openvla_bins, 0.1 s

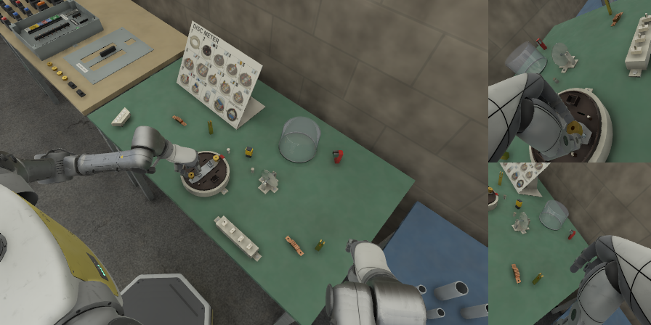R 247 251 710, -1 54 84, 23 -82 53, 54, tips 11 2 134, 16 99 135, 7 47 80, -11 43 71. L -195 42 1107, 0 54 84, -99 12 -7, 7, tips 16 -34 134, 17 -67 135, 7 -48 68, -11 -46 60. Base. Camera 1044, 1 -54 -84

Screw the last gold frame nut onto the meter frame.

128 128 128 128 128 128 134 128 128 128 128 128 128 128 128 128 128 128 128 128 128 129 127 128 128 0 128 128 128 128 128 128 128 128 128 128 128 128 128 128 128
